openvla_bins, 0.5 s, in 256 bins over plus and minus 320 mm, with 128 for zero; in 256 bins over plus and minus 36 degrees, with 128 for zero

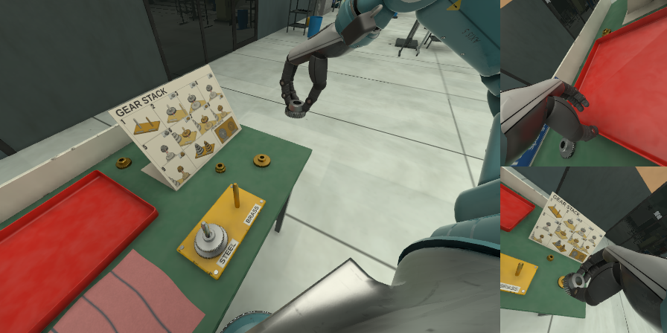R 102 -136 381, 0 68 73, -62 -57 54, 22, tips 15 27 124, 24 66 125, 6 62 124. L -612 271 348, 0 68 74, 37 68 -63, 41, tips 15 -18 124, 23 -75 125, 7 -75 125. Base. Camera 525, 0 -68 -73

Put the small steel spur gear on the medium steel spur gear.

128 128 128 128 128 128 19 128 128 128 128 128 128 128 128 128 83 140 122 128 116 115 110 128 128 128 128 128 128 128 128 128 128 128 128
